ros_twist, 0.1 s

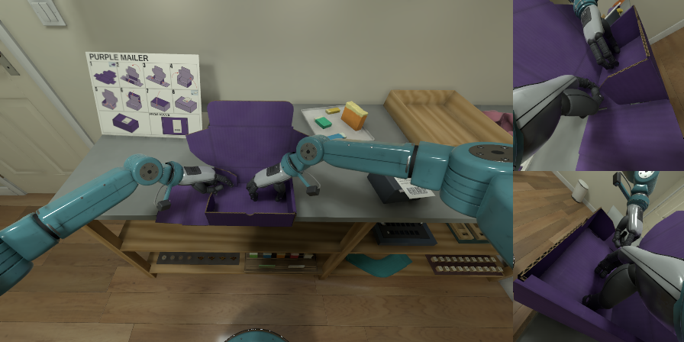R 510 -30 818, 1 1 -100, 10 99 1, 52, tips 15 13 125, 22 80 125, 4 80 126. L 533 139 812, 9 -15 -99, -51 84 -17, 0, tips 33 -78 95, 28 -110 121, 5 -40 64. Base. Head 0 49. Camera 150 0 1347, 66 0 -75, 0 -100 0

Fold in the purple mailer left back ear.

right_twist: {linear: {x: 0.000, y: 0.000, z: 0.000}, angular: {x: 0.00, y: 0.00, z: 0.00}}
right_gripper: {position: 0.050}
right_thumb: {thumb_x: 0.000, thumb_y: 0.000, thumb_z: 0.000}
right_index: {index_x: 0.000, index_y: 0.000, index_z: 0.000}
right_middle: {middle_x: 0.010, middle_y: -0.004, middle_z: -0.003}
left_twist: {linear: {x: -0.079, y: 0.170, z: 0.036}, angular: {x: 0.00, y: -0.01, z: -0.36}}
left_gripper: {position: 0.000}
left_thumb: {thumb_x: 0.000, thumb_y: 0.000, thumb_z: 0.000}
left_index: {index_x: 0.000, index_y: 0.000, index_z: 0.000}
left_middle: {middle_x: 0.000, middle_y: 0.000, middle_z: 0.000}
cmd_vel: {linear: {x: 0.000, y: 0.000}, angular: {z: 0.00}}
head: {pan: 0.00, tilt: 0.00}
